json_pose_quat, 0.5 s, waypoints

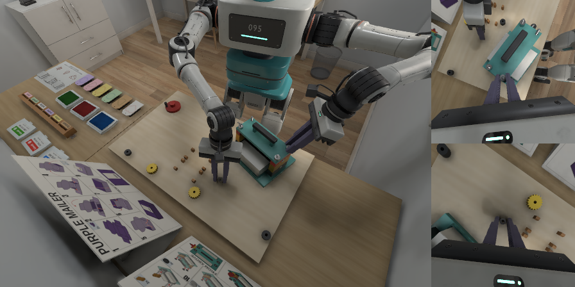R 598 54 36, 20 4 -98, 23 -97 0, 23. L 459 243 155, 11 -36 -93, -95 -30 0, 16. Base. Camera 877 203 681, -52 -29 -81, -42 91 -5
{"right": {"position": [0.598, 0.054, 0.036], "rotation": [0.009, -0.988, -0.114, -0.102], "gripper": 0.023}, "left": {"position": [0.459, 0.243, 0.155], "rotation": [0.114, 0.790, -0.582, 0.156], "gripper": 0.016}, "base": [0.000, 0.000, 0.000]}

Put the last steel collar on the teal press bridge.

{"right": {"position": [0.597, 0.055, 0.053], "gripper": 0.000}, "left": {"position": [0.459, 0.243, 0.150], "gripper": 0.000}}
